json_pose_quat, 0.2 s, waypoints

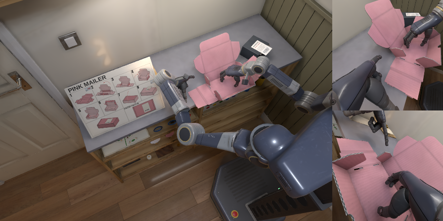R 539 -27 857, 1 0 -100, 84 54 1, 63, tips 15 7 124, 24 86 126, 6 85 125, -10 40 66, -21 39 60. L 568 216 884, -45 -25 -86, -72 67 18, 96, tips 17 29 116, 27 -143 97, 5 -40 64, -10 -37 59, -21 -38 54. Base. Camera -21 584 1961, 44 -17 -88, -43 -90 -4
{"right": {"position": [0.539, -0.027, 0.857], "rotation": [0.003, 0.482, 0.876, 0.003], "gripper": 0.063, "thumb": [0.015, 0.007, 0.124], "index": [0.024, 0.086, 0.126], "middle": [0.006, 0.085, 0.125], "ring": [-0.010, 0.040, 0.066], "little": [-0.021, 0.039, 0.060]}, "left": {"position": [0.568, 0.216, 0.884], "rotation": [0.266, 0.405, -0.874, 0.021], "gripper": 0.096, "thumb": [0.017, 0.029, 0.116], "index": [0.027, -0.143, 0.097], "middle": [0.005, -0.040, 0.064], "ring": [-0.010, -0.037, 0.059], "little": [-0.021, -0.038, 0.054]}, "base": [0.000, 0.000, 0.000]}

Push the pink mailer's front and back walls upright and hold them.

{"right": {"position": [0.539, -0.028, 0.844], "rotation": [-0.003, 0.480, 0.877, -0.001], "gripper": 0.048, "thumb": [0.014, 0.016, 0.124], "index": [0.024, 0.085, 0.125], "middle": [0.006, 0.091, 0.127], "little": [-0.022, 0.039, 0.059]}, "left": {"position": [0.563, 0.176, 0.867], "rotation": [0.289, 0.417, -0.859, 0.067], "thumb": [0.017, 0.031, 0.114], "ring": [-0.010, -0.037, 0.058]}}
